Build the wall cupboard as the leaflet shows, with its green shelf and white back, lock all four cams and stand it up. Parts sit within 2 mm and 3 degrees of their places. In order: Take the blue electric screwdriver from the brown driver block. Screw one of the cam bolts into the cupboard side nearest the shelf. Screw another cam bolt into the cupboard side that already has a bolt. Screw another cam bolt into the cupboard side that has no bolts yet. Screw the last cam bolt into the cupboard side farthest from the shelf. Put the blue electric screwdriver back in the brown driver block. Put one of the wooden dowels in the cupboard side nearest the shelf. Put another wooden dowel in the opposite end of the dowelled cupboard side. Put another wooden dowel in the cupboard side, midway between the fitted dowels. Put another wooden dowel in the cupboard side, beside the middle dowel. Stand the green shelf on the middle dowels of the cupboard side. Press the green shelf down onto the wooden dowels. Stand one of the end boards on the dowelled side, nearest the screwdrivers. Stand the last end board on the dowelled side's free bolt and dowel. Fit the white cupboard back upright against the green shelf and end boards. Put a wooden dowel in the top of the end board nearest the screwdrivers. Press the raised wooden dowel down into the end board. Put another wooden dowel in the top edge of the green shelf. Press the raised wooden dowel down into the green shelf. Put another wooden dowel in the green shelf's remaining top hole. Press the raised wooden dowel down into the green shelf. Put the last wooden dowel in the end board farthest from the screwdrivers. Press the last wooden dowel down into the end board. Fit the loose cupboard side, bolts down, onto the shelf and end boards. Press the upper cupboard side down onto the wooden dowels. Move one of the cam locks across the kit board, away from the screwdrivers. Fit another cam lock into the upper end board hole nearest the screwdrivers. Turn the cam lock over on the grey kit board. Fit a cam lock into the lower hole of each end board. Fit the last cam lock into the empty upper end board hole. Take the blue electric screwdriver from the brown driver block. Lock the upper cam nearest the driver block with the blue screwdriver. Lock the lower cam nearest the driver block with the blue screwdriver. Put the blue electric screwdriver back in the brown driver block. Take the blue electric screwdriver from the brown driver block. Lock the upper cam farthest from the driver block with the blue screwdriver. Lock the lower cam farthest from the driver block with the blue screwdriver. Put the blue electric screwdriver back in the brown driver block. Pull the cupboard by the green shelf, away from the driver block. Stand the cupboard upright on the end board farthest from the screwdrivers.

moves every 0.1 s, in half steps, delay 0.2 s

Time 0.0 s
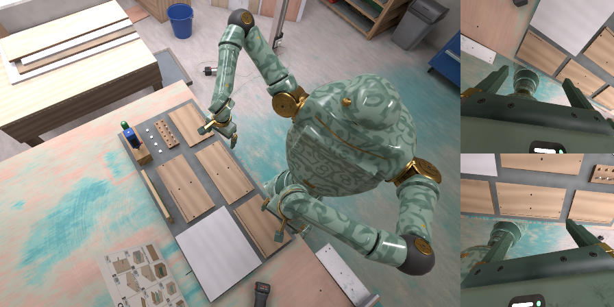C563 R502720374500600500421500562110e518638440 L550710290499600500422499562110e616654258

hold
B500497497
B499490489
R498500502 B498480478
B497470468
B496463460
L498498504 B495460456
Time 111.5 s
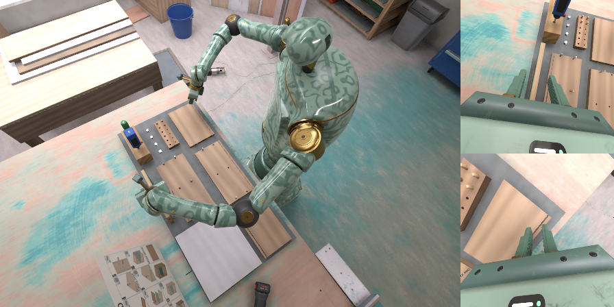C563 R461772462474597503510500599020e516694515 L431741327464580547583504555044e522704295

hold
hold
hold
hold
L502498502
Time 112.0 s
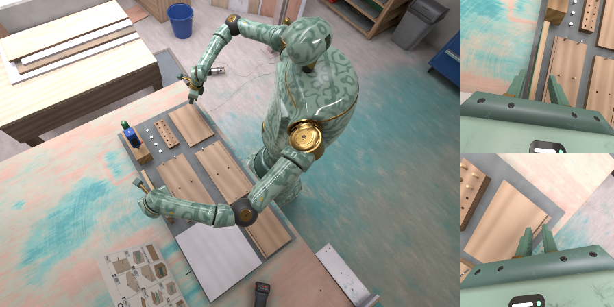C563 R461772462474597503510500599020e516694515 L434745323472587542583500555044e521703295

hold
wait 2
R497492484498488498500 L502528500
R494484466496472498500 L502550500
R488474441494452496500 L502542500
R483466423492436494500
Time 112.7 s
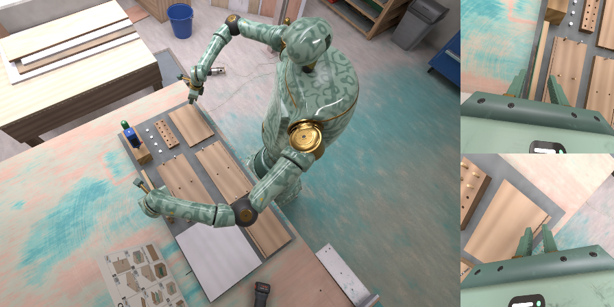C563 R461771461474597502507500600020e516694515 L434747324472587541583501555044e521704295

R481460413490428493500
R482458409490426495500
R482458407486426501500
R482458409482426505500
R483458411482426507500
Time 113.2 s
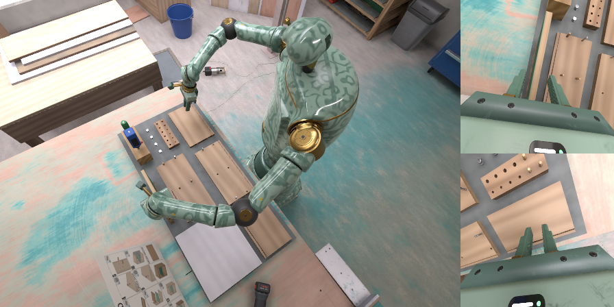C563 R457763441484597482453508588020e510693506 L434752324472586542583500555044e522706296

R483458411483426509540
R483458411479428513500
R483456411475430518500
R483456411473432522500
R483458417475436522500
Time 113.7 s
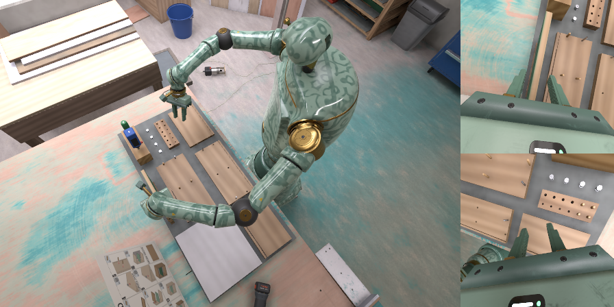C563 R451752418497591460409514538053e504696491 L434752323472587541583500555044e522706296

R488468435481450517500
R493478454485466513500
R497488478492484506500
hold
hold
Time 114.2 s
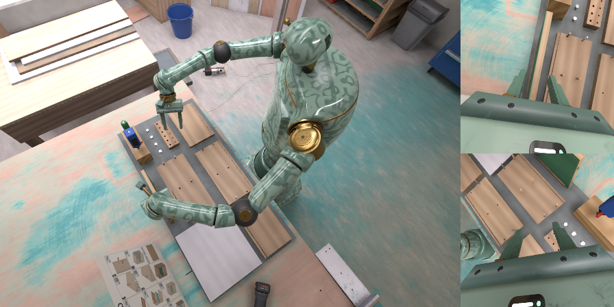C563 R448743399508582443401501488060e501698473 L434752323472587542583500555044e522706296

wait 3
R500500502
hold
R500498502
R500498502
hold
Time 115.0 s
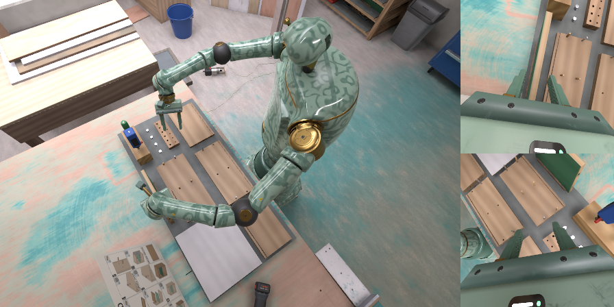C563 R447742398509582443401501486060e501698472 L434752323472586542583500555044e522706296

hold
L498508504
L495520510
L489536517
L485546521502498500500
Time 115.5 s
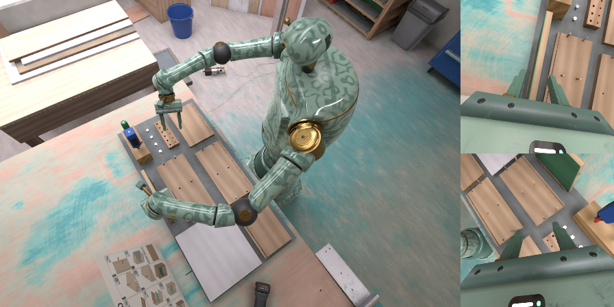C563 R447742398509582443401501486060e501698472 L434753324472586542583500555044e522707296

L485548523
L487542521
L489534517
L491528515
L495522512
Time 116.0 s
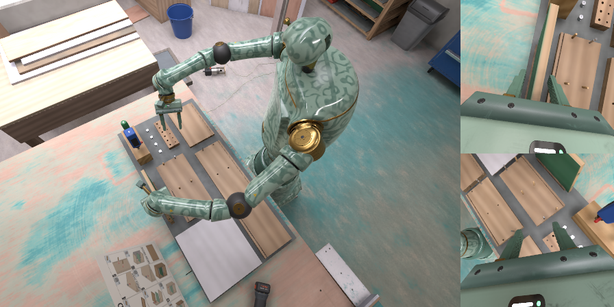C563 R447742398509582443401501486060e501698472 L430765329472586542583499556044e518711303

L496514508
hold
L500500500
hold
L500500500500500500460
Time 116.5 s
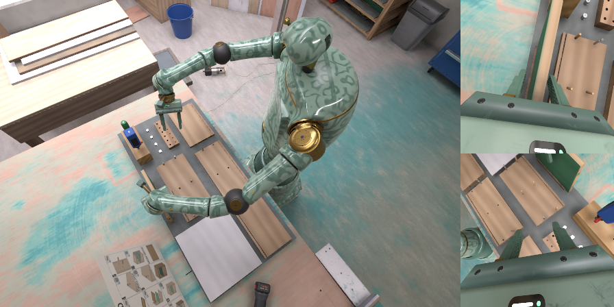C563 R447742398509582443401501486060e501698472 L429769332472586542583500556044e516713307

L502500500500500500460
L502498500500500500473
hold
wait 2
R503506484 L500486500
R506516464 L500472500e501484488
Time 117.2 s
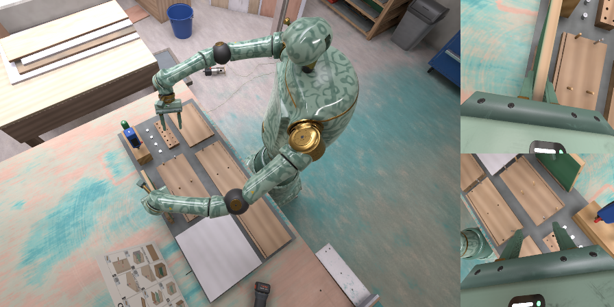C563 R447742398509582443401501486060e501698472 L429769331472586542583500556015e516713307

R511524443 L500458500
R512526435 L502450500498502502500
R510524439 L510444505491508509500
R507520453 L519442509479516517500
R505510476 L529458514470526526500
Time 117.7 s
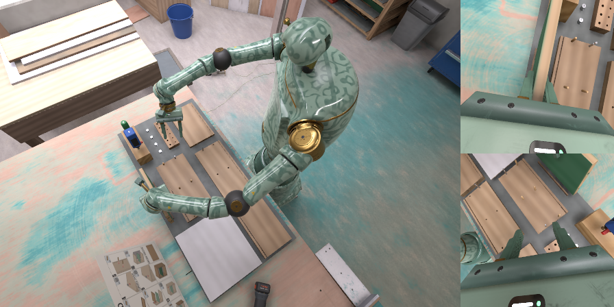C563 R449747388509582443401501486060e502700463 L429762331472586542583500556016e516710304

L533476518464530530500
L533486522460532531500
L533488522460532529500
L533488520458532527500
L535490518455532523500
